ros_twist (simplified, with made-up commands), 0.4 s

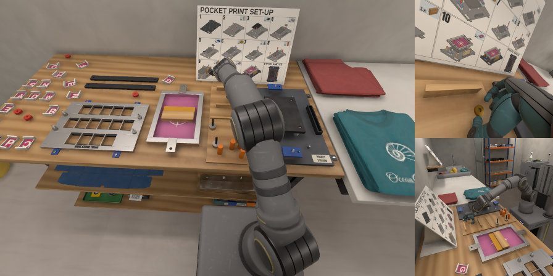R 633 73 14, 10 8 -99, 64 -77 0, 20, tips 14 16 90, 14 61 92, 5 37 62. Base. Head 3 54. Camera 13 162 543, 58 3 -81, 5 -100 0

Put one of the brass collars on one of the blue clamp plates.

twist: {linear: {x: 0.003, y: 0.002, z: -0.012}, angular: {x: 0.00, y: 0.00, z: 0.00}}
gripper: {position: 0.015}
thumb: {thumb_x: -0.001, thumb_y: 0.007, thumb_z: 0.000}
index: {index_x: 0.000, index_y: 0.000, index_z: 0.000}
middle: {middle_x: 0.000, middle_y: 0.000, middle_z: 0.000}
cmd_vel: {linear: {x: 0.000, y: 0.000}, angular: {z: 0.000}}
head: {pan: 0.00, tilt: 0.00}
